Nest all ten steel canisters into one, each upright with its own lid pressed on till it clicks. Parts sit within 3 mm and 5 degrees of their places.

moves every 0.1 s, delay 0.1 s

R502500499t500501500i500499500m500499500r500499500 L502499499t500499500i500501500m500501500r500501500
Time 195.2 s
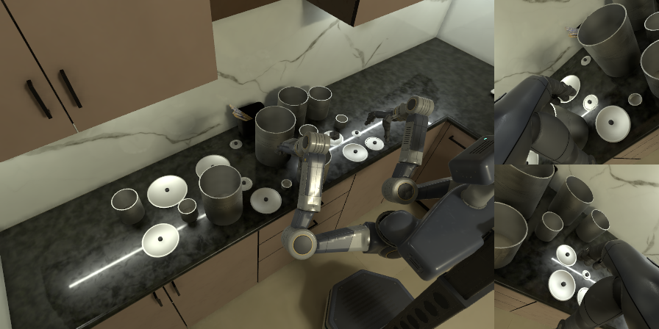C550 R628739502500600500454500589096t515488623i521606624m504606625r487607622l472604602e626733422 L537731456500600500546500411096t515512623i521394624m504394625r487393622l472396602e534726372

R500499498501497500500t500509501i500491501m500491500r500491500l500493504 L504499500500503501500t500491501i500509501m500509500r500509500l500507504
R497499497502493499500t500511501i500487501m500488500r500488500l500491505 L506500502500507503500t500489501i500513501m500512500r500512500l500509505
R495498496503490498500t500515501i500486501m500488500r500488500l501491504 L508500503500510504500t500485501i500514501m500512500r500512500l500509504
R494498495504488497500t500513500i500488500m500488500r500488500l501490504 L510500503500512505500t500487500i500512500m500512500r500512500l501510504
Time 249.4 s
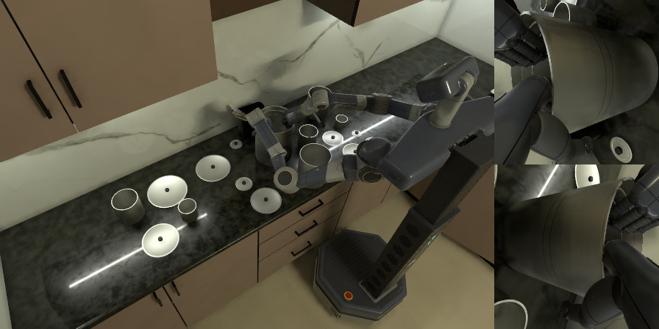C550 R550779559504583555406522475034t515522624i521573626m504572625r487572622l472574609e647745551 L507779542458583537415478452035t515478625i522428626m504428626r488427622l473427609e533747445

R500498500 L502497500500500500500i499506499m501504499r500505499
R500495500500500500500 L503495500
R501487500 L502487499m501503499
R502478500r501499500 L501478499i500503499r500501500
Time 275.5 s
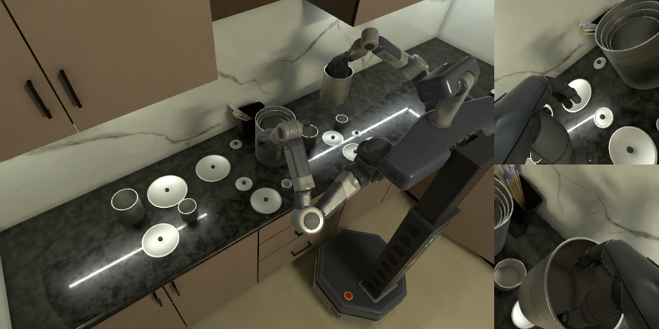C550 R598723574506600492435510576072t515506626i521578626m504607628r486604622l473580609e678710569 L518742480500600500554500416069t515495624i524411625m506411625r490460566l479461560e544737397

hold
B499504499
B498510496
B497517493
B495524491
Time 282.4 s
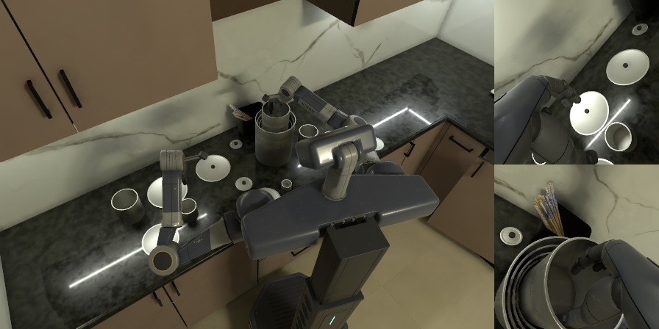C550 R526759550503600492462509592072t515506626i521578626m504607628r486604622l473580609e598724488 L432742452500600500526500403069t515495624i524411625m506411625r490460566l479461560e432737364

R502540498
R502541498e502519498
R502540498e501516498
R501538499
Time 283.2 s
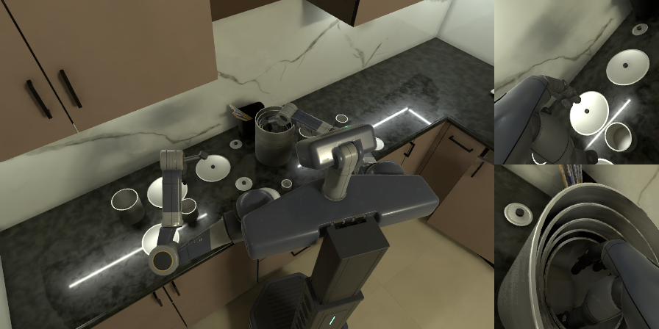C550 R526791550504600492462509592072t515506626i521578626m504607628r486604622l473580609e600741485 L433742452500600500526500403069t515495624i524411625m506411625r490460566l479461560e432737364

R502503499
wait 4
Rt500492498i500501500m500496497r501497499l500501500
R501499500t500500498m500488497r501489499
R501498500r501489500
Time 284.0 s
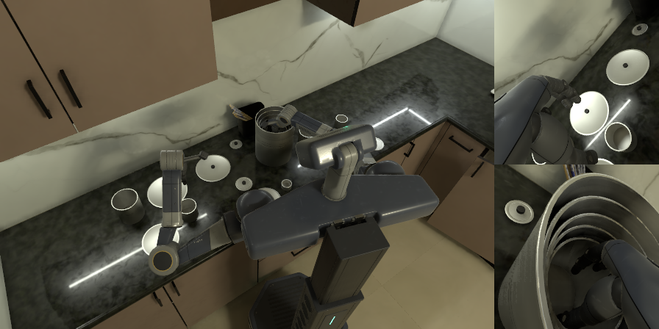C550 R526793550504600492462509592071t515506626i521578626m504606628r486603622l473581609e600743485 L433742452500600500526500403069t515495624i524411625m506411625r490460566l479461560e432737364

Rt500502498m500492499r501488500
Rt500505499m500488500r500487500
R501497499t500506500m500488500r500488500
R501489498t500504500m500488500r500495500
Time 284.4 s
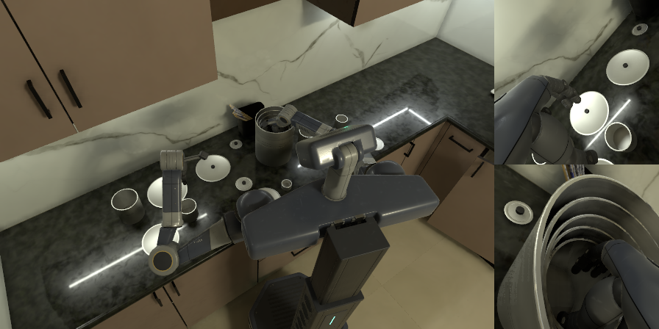C550 R526793550504600492462508592060t515509624i521578626m504591625r488588622l473581609e600742485 L433742452500600500526500403069t515495624i524411625m506411625r490460566l479461560e432737364

R502479498t500503500m500495500r500496500
R502468498t501505500i500497500m500499500
R501459499t501520497i500490499m500496499e499479505
R501453499t500505500i500498500m500498500e497473506
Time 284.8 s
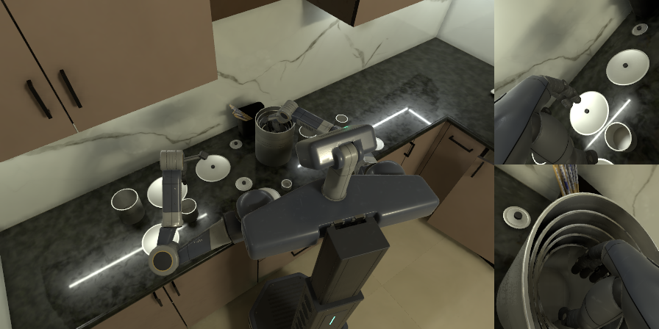C550 R526784550504600492462508592050t515514625i521578626m504580625r487580622l473581609e601739486 L433742452500600500526500403069t515495624i524411625m506411625r490460566l479461560e432737364

R502451499t500496500i500504500
R501456499
R501465499
R501476499
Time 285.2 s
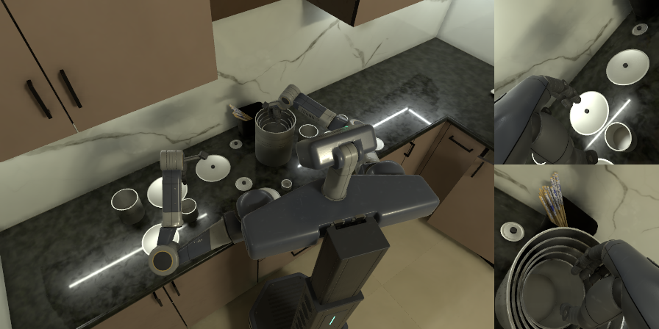C550 R526764550503600493462508592045t515518624i521578625m504579625r487580622l473581609e600728488 L433742452500600500526500403069t515495624i524411625m506411625r490460566l479461560e432737364

R501484499
R502492499
hold
hold
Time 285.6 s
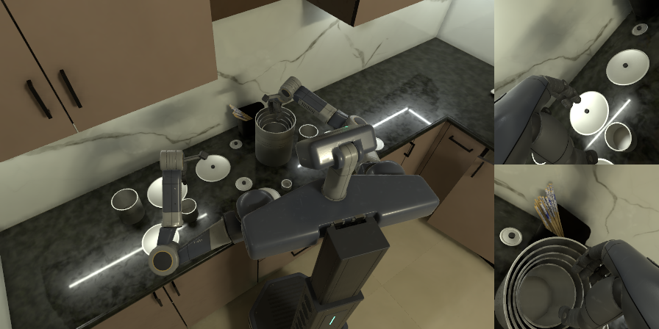C550 R526756550504600492462509592048t515515624i521579625m504579625r487580622l473581609e599725488 L433742452500600500526500403069t515495624i524411625m506411625r490460566l479461560e432737364

hold
hold
R512498494500501500500 L492505500499498500500t500494500i500504500m500504500
R525496488 L481512501499495499500t500486500i500512500m500512500
R538494484501501500500e540505498 L472518502499492499500m500512500
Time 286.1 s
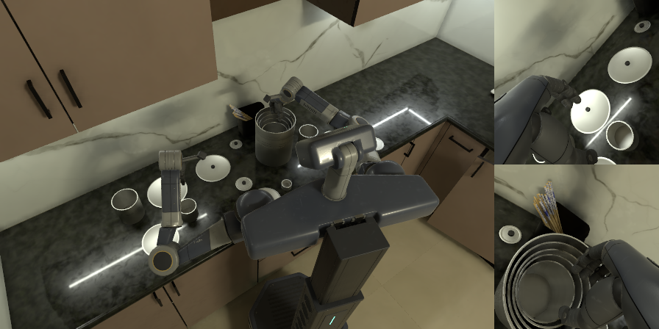C550 R529756548504600492463509592048t515515624i521579625m504579625r487580622l473581609e601725488 L429744452500600499528499404065t515493624i524413625m506413625r490460566l479461560e432738364

R545493480501501500500e546505495 L465522503498490499500t500488500i500512500m500512500
R549493478501502501500e548507491 L461525504497489498500t500490500i500512500m500512500
R550493477500502501500 L459526504497489498500t500491500i500511500m500511500
R550493477500502500500 L458526504497489499500t500493500i500506500m500505500
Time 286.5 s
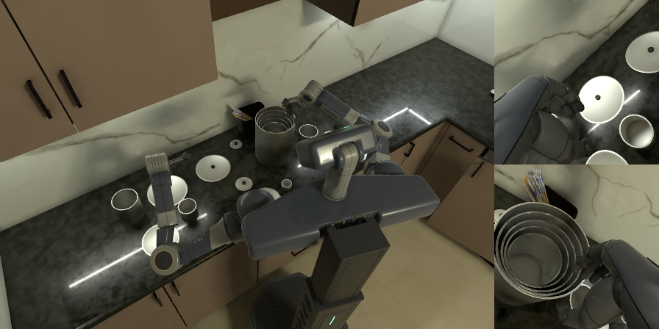C550 R549753540503600495465506593048t515515624i521579625m504579625r487580622l473581609e621728486 L413755454504600495542494409033t515478624i524429626m506429625r490460566l479461560e433741365

R550493477500502500500 L458526504497489499500t500498500i500503500m500504500e497501511
R550493477500502500500 L458526504498489499500t500498500e497501512
R551493477500501500500 L458526504498488499500t501494499i499505499m500504499r500500499l500500499e496499515
R551493477500501500500 L458526504497488499500t500499500i500501500m500501500r500501500
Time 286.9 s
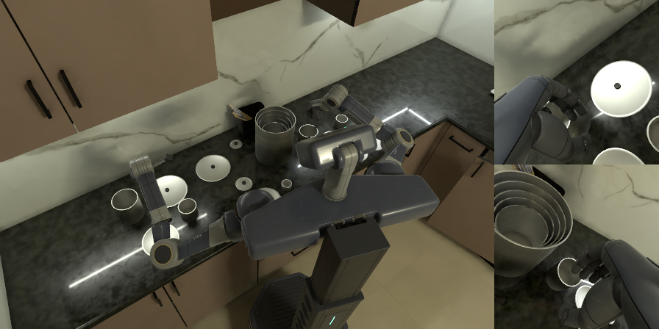C550 R570750530502600496468505594048t515515624i521579625m504579625r487580622l473581609e640732478 L394767456509599492556489418024t515473624i524434626m506434625r490460566l479461560e432742370

R551492477501502501500e537506469 L458525504497489500500r500501500
R550493477 L458526504498489500500r500500501l501500500
R550493477500501500500 L458525503498489499500i500499500r500499500
R550493478500502500500 L461523504497489499500
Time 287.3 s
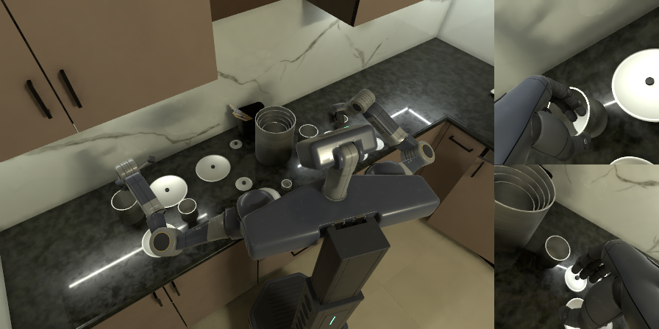C550 R592747520501600498470503595048t515515624i521579625m504579625r487580622l473581609e656736464 L376779457513599489569483430022t515472624i524435626m506435625r490460566l479461559e430741379

R550493478500502500500 L465521504498491500500
R550493477501502500500e521508462 L475515503499493500500
R549493477e519507461 L485508501499495501500
R547494478500501500500e514507465 L493502500
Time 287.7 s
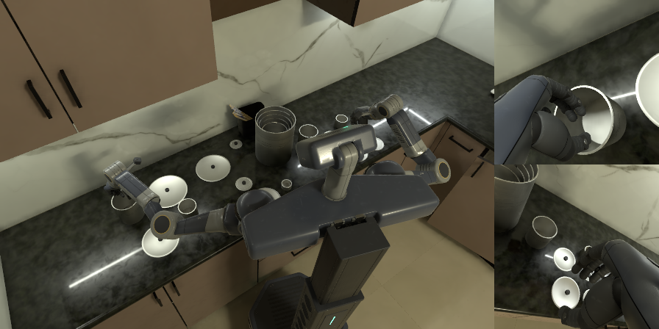C550 R614744511501600499473501596048t515515624i521579625m504579625r487580622l473581609e667741447 L362788459517598488577479439022t515472624i523435625m506435625r490460566l479461559e429739393

R543494480500502501500e509507470
R532495486e506505478
R520497491
R509499496500500499500
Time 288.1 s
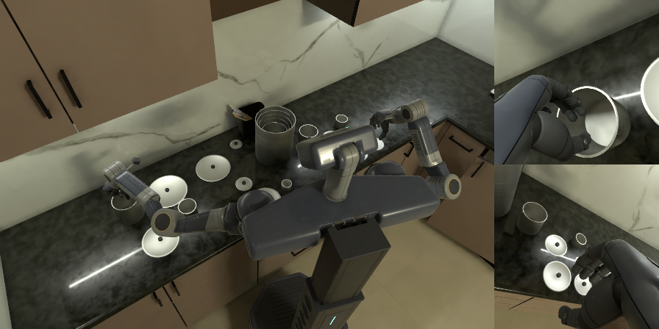C550 R630742504500600500474500597048t515515624i521579625m504579625r487580622l473581609e672744434 L361788459515598488578480440022t515472624i523435625m506435625r490460566l479461559e429738395

hold
hold
hold
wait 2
L501510499
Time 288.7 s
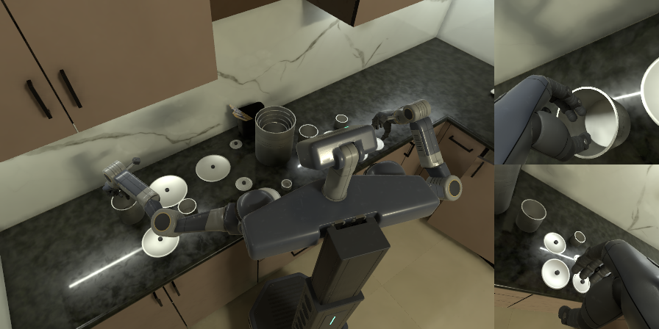C550 R632742503500600500474500597048t515515624i521579625m504579625r487580622l473581609e672744432 L361788459515598488578480440022t515472624i523435625m506435625r490460566l479461559e429738395

L501521499
L501528500
L501528500
L501522499
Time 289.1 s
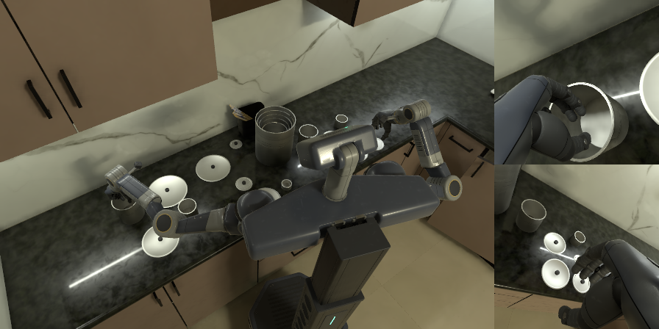C550 R631742503500600500474500597048t515515624i521579625m504579625r487580622l473581609e672744432 L361796459515598488578480440022t515472624i523435625m506435625r490460566l479461559e430742396

L500513499
L501506499
L501501499
hold
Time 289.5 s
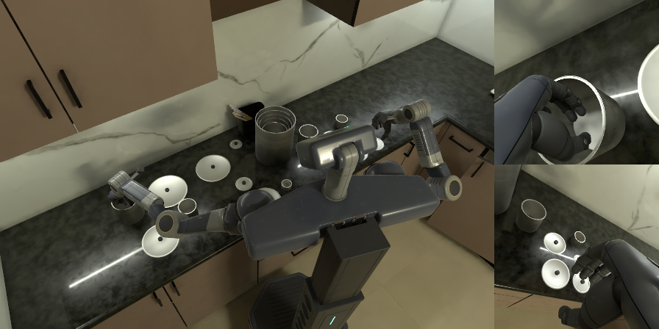C550 R631742503500600500474500597048t515515624i521579625m504579625r487580622l473581609e672744432 L361803459516598488578480440022t515472624i523435625m506435625r490460566l479461559e431745397

hold
Lt500509500m498491500
Lt500518500m498489501
Lt500517500m498484503
Lm500484503
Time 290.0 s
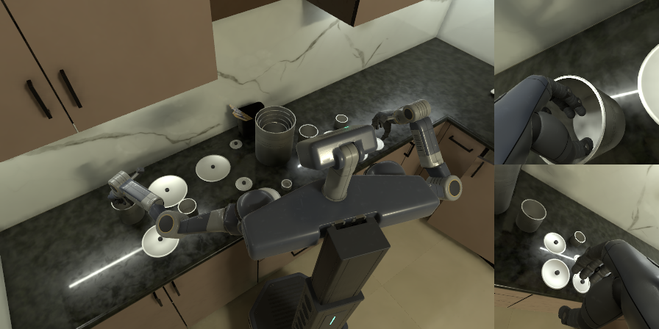C550 R631742503500600500474500597048t515515624i521579625m504579625r487580622l473581609e672744432 L361803459515598488578480440037t515483624i523435625m504426626r490460566l479461559e431745397

Lt500512500m500483502
Lt501518499m500483501
Lt502518499m500483501
Lt503519498m499483500
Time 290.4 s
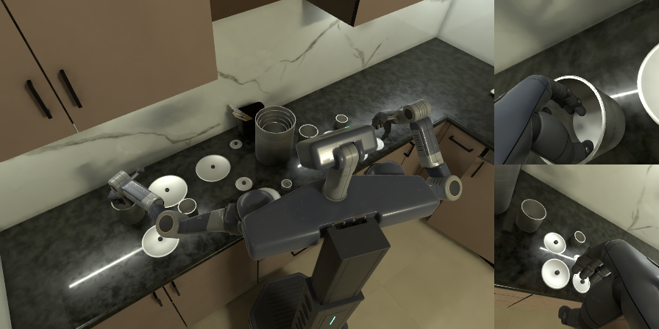C550 R632742503500600500474500597048t515515624i521579625m504579625r487580622l473581609e672744432 L361803459516598487578480440040t514482624i523435625m505419630r490460566l479461559e431745397

Lt505523498m498485499
Lt506525499m498490498
hold
hold
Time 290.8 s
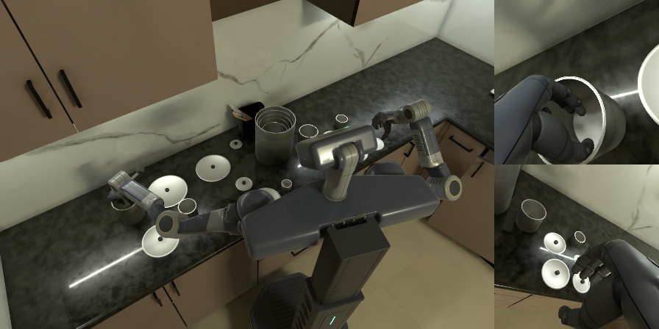C550 R631742503500600500474500597048t515515624i521579625m504579625r487580622l473581609e672744432 L361803459515598488578480440040t516482625i523435625m504419631r490460566l479461559e431745397

L501489499e497493499
L503479499e496490495
L510469498501501500500e495492486
L521465496
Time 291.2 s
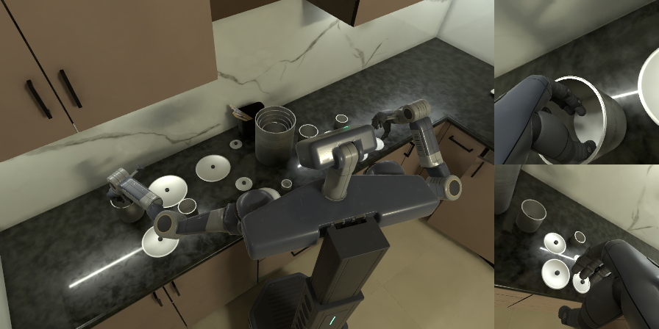C550 R631742503501600500474500597048t515515624i521579625m504579625r487580622l473581609e672744432 L362798459515598488577480440041t517484626i523435625m504420630r490460566l479461559e430743395

L531464495500502500500
L538465495500503500500
L541466495500503499500
L541466494500503499500e500494479
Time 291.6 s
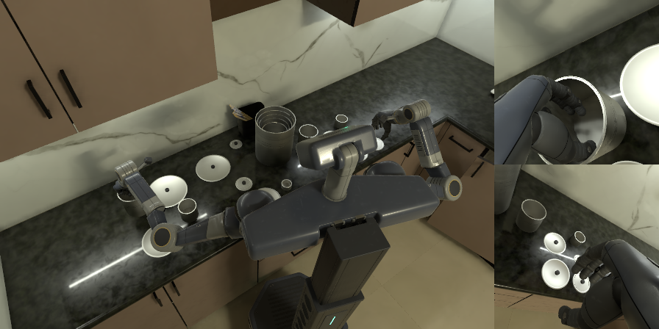C550 R631742503500600500474500597048t515515624i521579625m504579625r487580622l473581609e672744432 L376783457515598487575481437042t517484626i523435625m504420630r490460566l479461559e430742383

L541466494500503499500
L541466494500503499500
L542466495500503499500
L541466495500503500500e499490491
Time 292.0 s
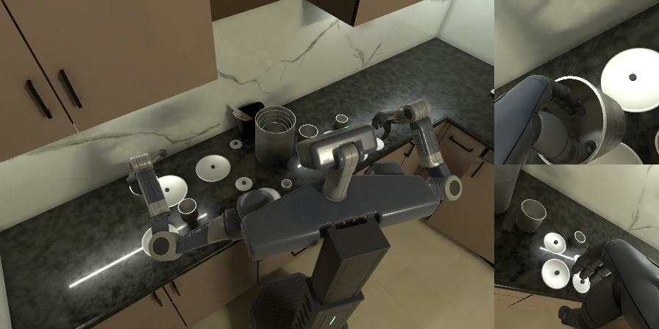C550 R631742503500600500474500597048t515515624i521579625m504579625r487580622l473581609e672744432 L394769455514598487572480434042t517484626i523435625m504420630r490460566l479461559e430740375

L541466495500503500500e498487494
L541465494500503499500e497485498
L541465495500503499500e497486499
L541466495500503499500e496481502
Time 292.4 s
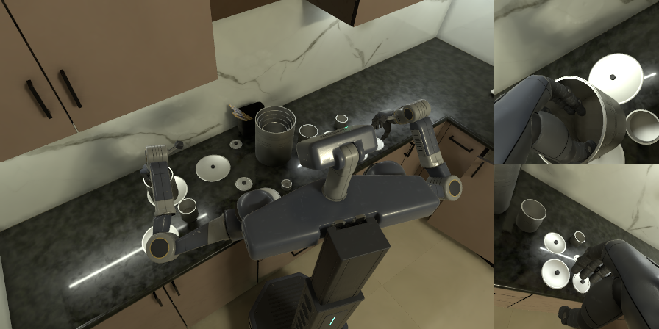C550 R631742503500600500474500597048t515515624i521579625m504579625r487580622l473581609e672744432 L412754453514598486569481431042t517484626i523435625m504420630r490460566l479461559e429735372

L540466495500503499500e496471497
L539467494500503499500e498459492
L534471495e500461493
L527477496500502500500e502466495
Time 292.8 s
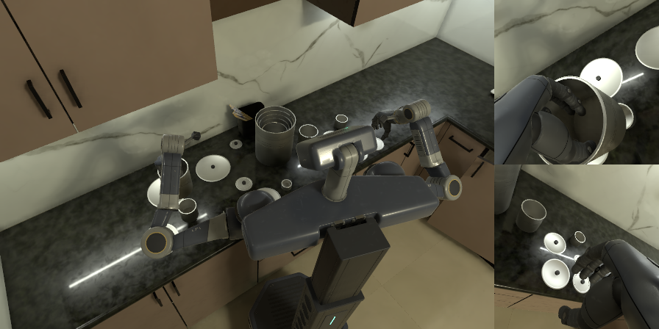C550 R631742503500600500474500597048t515515624i521579625m504579625r487580622l473581609e672744433 L429741450513598485567480428042t518484626i523435625m504420630r490460566l479461559e428723370

L518484498e502476498
L512490498500501499500e501489500
L506494499
hold
